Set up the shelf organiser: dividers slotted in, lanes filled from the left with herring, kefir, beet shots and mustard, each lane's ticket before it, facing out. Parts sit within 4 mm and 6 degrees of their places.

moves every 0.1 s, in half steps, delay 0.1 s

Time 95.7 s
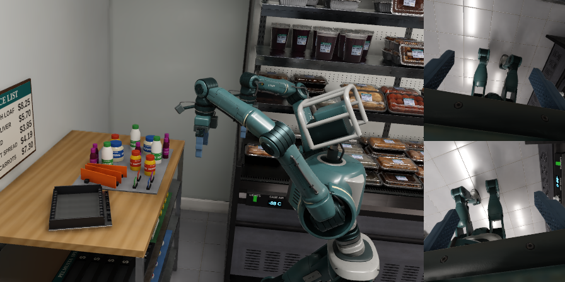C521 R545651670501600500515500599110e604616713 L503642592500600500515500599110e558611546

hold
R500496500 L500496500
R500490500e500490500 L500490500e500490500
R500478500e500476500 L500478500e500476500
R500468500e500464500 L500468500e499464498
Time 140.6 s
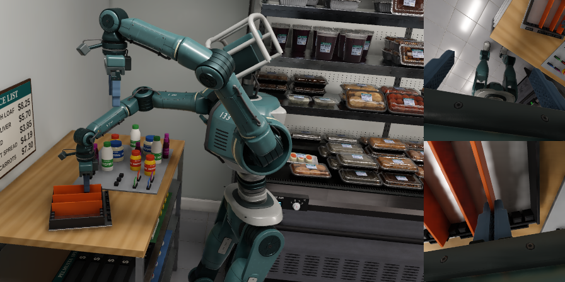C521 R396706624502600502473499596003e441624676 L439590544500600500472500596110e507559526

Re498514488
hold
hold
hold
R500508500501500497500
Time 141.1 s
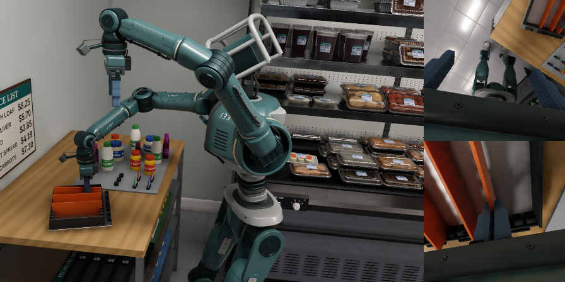C521 R397708624503600502473499596003e441624675 L439590545500600500472500596110e507559526

R502502499502500499513
hold
R500500500
hold
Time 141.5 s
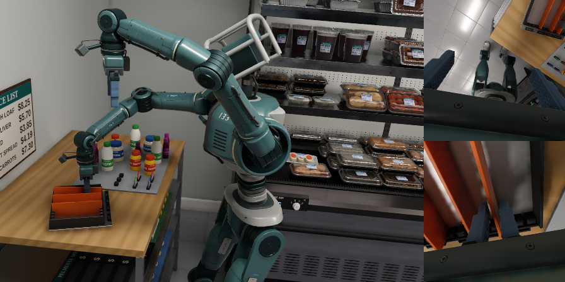C521 R397709624502600503473498596016e441624675 L438590544500600500472500596110e507559526

hold
hold
R475476490
R448452481498500501500
R435440475499500503500
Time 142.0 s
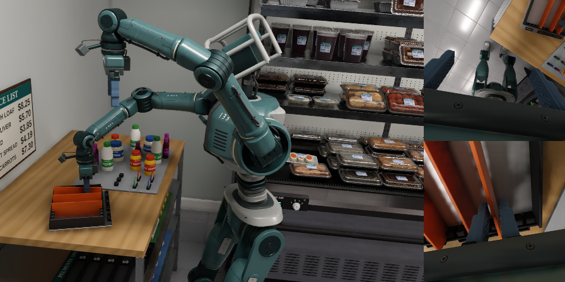C521 R395707624503600503473498596016e441624674 L438590544500600500472500596110e507559526

R441446479499500503500
R463464486499500503500
hold
R498500501
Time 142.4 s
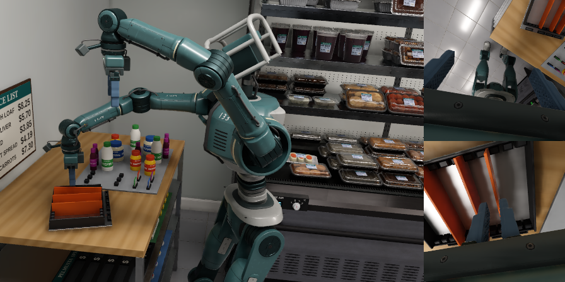C521 R384696619502600501473499596016e439622665 L438590544500600500472500596110e507559526

R498500501501500502484
hold
hold
hold
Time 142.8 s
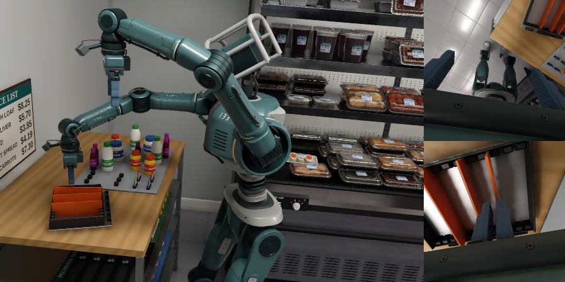C521 R383696619501600502473499596002e439622664 L438590544500600500472500596110e507559526

hold
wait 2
R500512500
R500522500
R500528500
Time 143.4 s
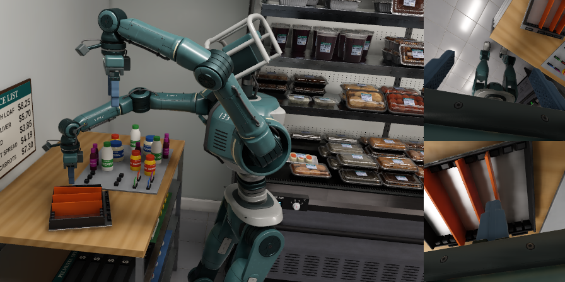C521 R383698619501600502473499596000e439623664 L438590544500600500472500596110e507559526

R500526500
R500528500
R500532500
R501538502
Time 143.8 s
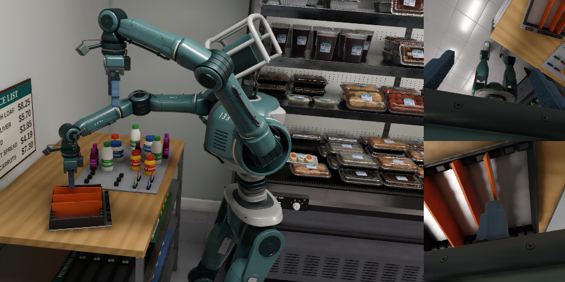C521 R383701619500600501473499596000e439625663 L439590544500600500472500596110e507559526

R503538501
R505532502
hold
R505520502
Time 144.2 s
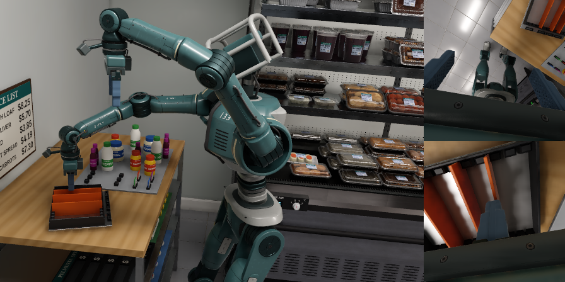C521 R383703619499600501473498596000e440626662 L439590544500600500472500596110e507559526

R505508502
R504498500
R504488500
R503486501
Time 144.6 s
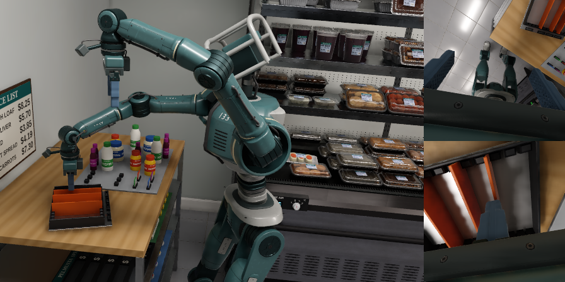C521 R383703619501600502473498596000e439625663 L438590544500600500472500596110e507559526

hold
hold
hold
hold
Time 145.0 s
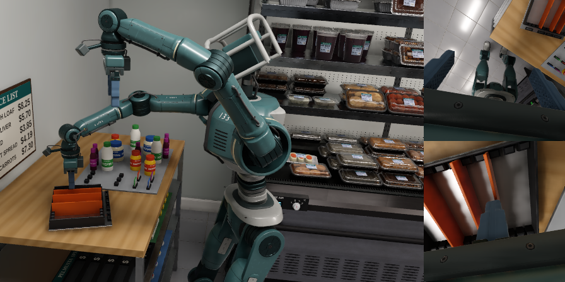C521 R383701619501600502473499596000e439625663 L438590544500600500472500596110e507559526

hold
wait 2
R502476516
R506454534500500500540
R511446564498504501540
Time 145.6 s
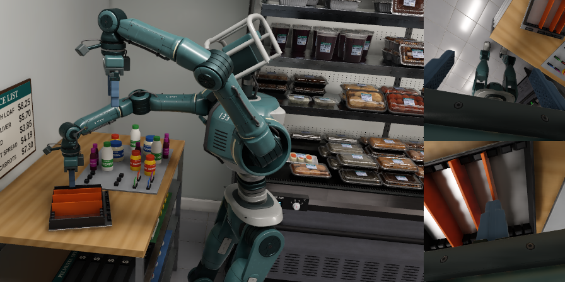C521 R383698621500600502473498596000e439624665 L438590544500600500472500596110e507559526

R517456585501506502540
R518462600501510502540e526464597
R519466602500514504540e531464593
R519466602500518504540e539474592
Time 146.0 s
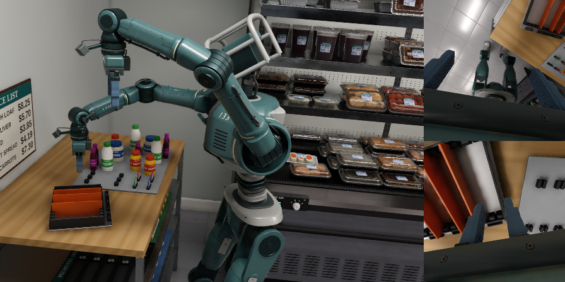C521 R387689639499600501478498598033e443616682 L438590544500600500472500596110e507559526

R520468604500518506540e545486590
R520470604500520506532e549488584
R521474606500522506500
R521482606500524506500
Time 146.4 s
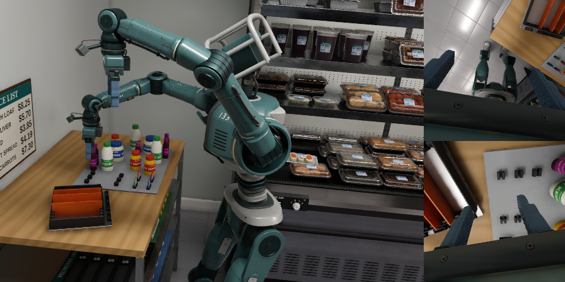C521 R391682660494600502492498600069e452612702 L438590544500600500472500596110e507559526

R519488606501524508500
R519492608503524507500
R521494607500524506500
R521496607500524506500
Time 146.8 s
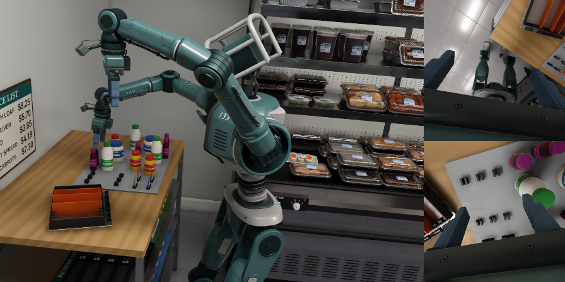C521 R396680685489599504512498599078e468614719 L438590544500600500472500596110e507559526

R519496608501522508500
R519498608502518506500
R521500606500518506500
R521504606500516504500
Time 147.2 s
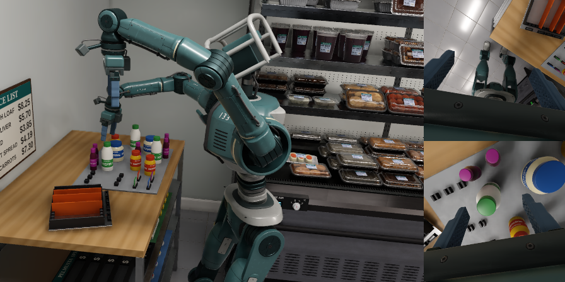C521 R400679705485599506524498597078e477616726 L438590544500600500472500596110e507559526

R519508602501512504500
R516512588501508502500
R512512566501504502500
R507508536
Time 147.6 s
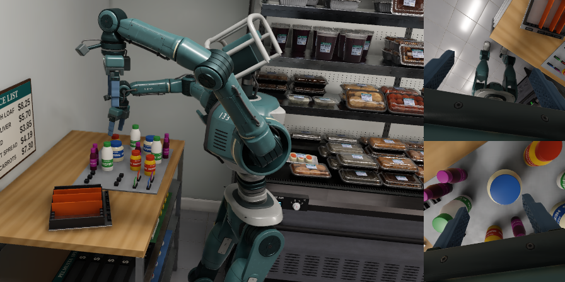C521 R404681724483598507532499595078e487619731 L438590544500600500472500596110e507559526

R503504514
hold
hold
R496520501
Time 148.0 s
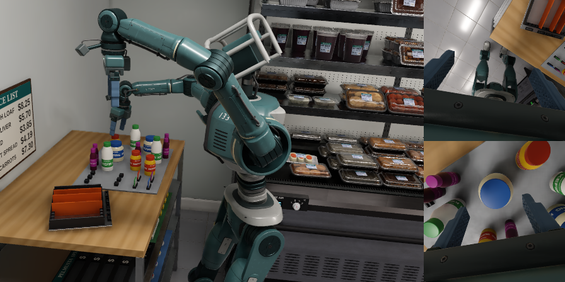C521 R404682728483598507532499595078e488620732 L438590544500600500472500596110e507559526

R493540503
R491556504
R492558501
R496552501
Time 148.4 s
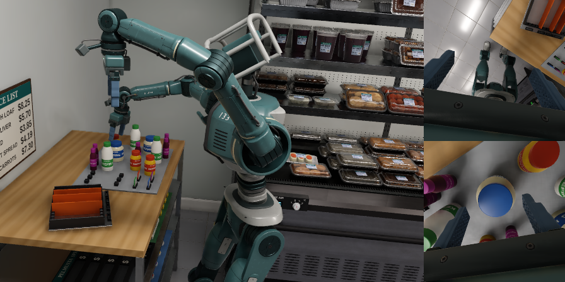C521 R403690728483598507532499595078e486620731 L438590544500600500472500596110e507559526

R500540500500500500474
R500524500
hold
R500502500
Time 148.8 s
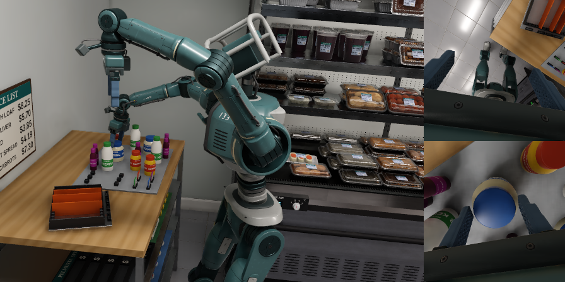C521 R403697728483598507532499595062e484621730 L438590544500600500472500596110e507559526

hold
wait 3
R499476492
R500450483
R495414470
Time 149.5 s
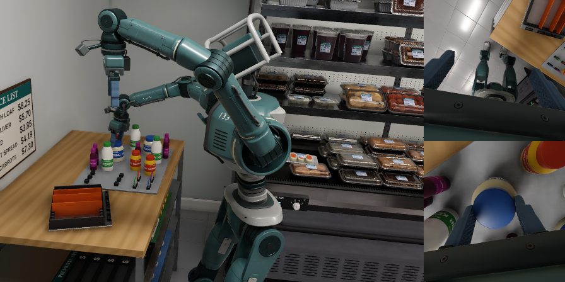C521 R403697728484598507532498595056e484621730 L438590544500600500472500596110e507559526

R496394461
R496384455501498502500
R496386455e492482495
R495398448500496500500e486478490
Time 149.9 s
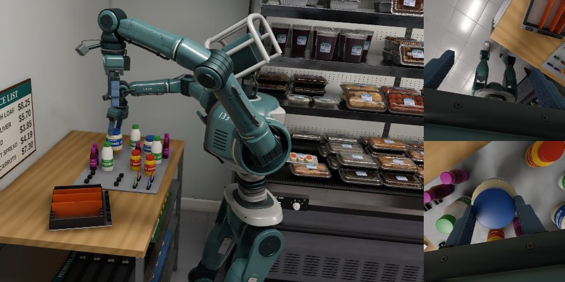C521 R402678721483598507532498595056e485619731 L438590544500600500472500596110e507559526

R495414440498494501500e481478488
R495446419500492500500e473480485
R492474400501490502500e467478480
R492496388500486500500
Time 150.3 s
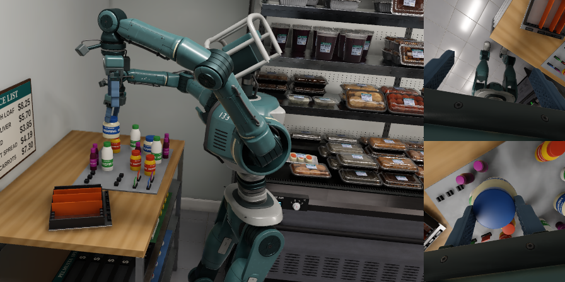C521 R401661708483598507528498596056e481615728 L438590544500600500472500596110e507559526

R492504383498486501500
R492510381500484500500
R492514383500482500500
R492516383500482500500
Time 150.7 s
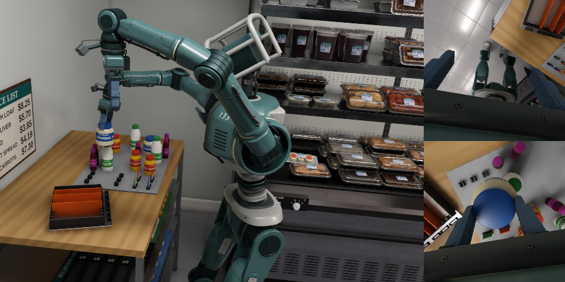C521 R399662684482598505519498598056e472611722 L438590544500600500472500596110e507559526

R492518383498482501500e447482450
R492518383498480501500e447482443
R493518385500480500500e447488439
R493520385500480500500e447494432
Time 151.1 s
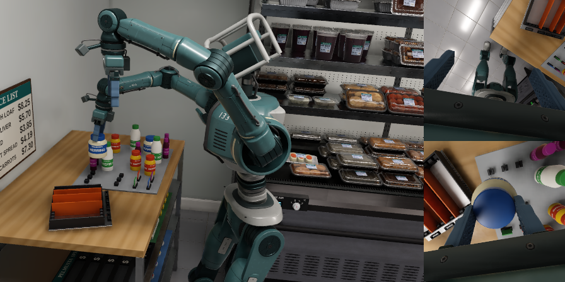C521 R397666660482598502505499600056e461607712 L438590544500600500472500596110e507559526

R493518385501480502500e449496427
R493518385500480500500e450498418
R493518385500482500500e456500416
R490518384498484501500e461502412
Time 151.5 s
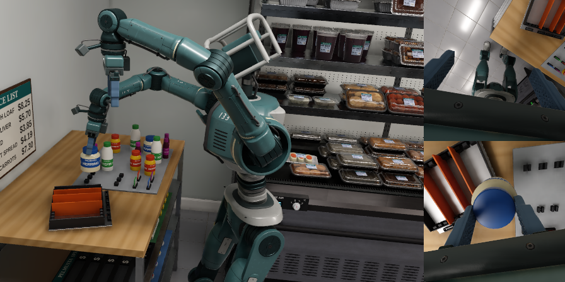C521 R396671636482598500491498600056e450607696 L438590544500600500472500596110e507559526

R493520385499484503500
R493518385501486502500
R493518385500486500500
R491518386500488500500
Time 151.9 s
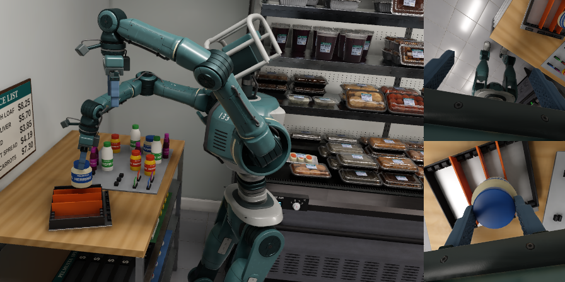C521 R394676612482598498480498598056e442609677 L438590544500600500472500596110e507559526

R493518390498490501500
R494516406
R496510427
R495502459
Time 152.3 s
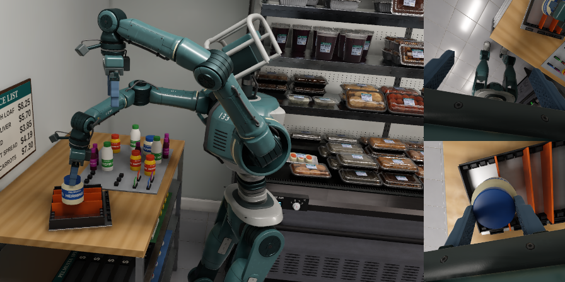C521 R392681590482598496473499596056e440613656 L438590544500600500472500596110e507559526

hold
R499496503
hold
R500500500
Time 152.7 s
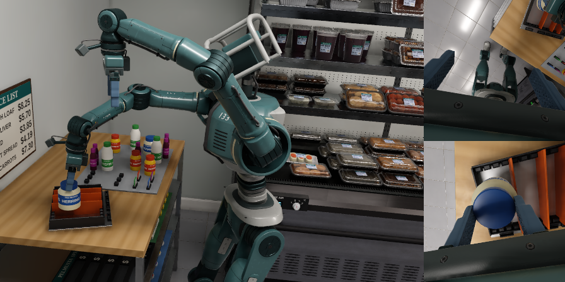C521 R392682584482598496473499596056e440615650 L438590544500600500472500596110e507559526

R490516497502500499500
R482534496
R482552498
R489556498
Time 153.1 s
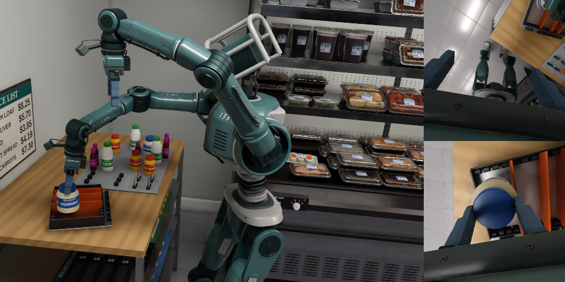C521 R389687584482598497473498596056e440619647 L438590544500600500472500596110e507559526

R496548500
R498532501
R502518499
R502510499500500500510
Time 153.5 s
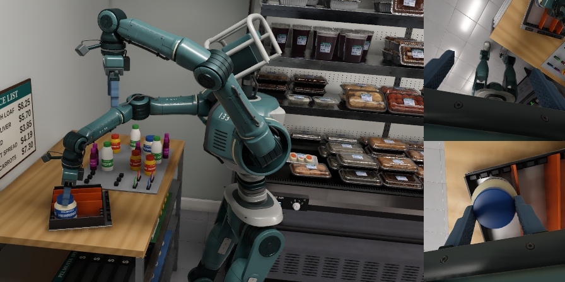C521 R388696584482598497473498596056e441623645 L438590544500600500472500596110e507559526

R500502500500500500508
hold
hold
hold
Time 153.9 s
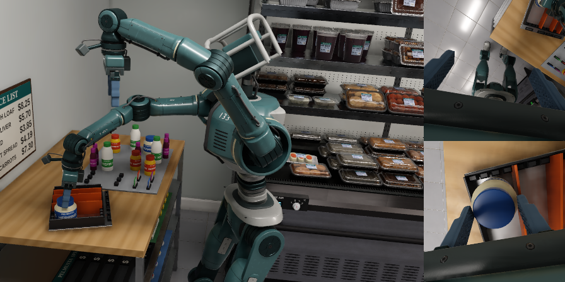C521 R388697584482598496473499596064e441624645 L438590544500600500472500596110e507559526

hold
hold
R502472506
R505446513500500500515
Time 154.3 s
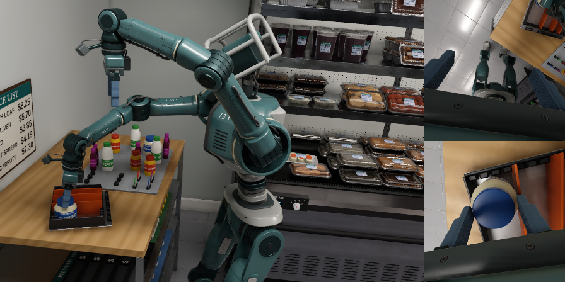C521 R388697584482598497473498596064e441624645 L438590544500600500472500596110e507559526

R510440533
R519458555
R524474581500504500500
R530488598500508500500e503470606
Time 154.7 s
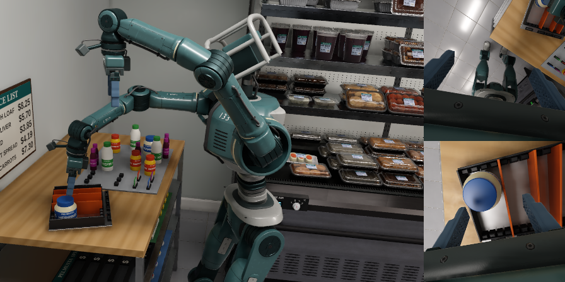C521 R391687592482598497473498596079e439617654 L438590544500600500472500596110e507559526

R534494607501512497500e510476607
R534494607501514497500e517482603
R534494607500514500500e525484602
R535496609500516500500
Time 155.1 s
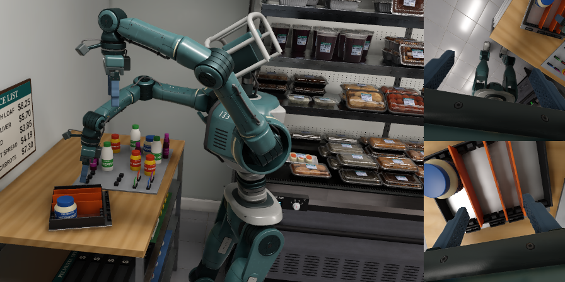C521 R398685614482598498481498598079e441612676 L438590544500600500472500596110e507558526

R534494607500518500500
R534494607502520499500
R534494607502520499500
R533496605501520497500
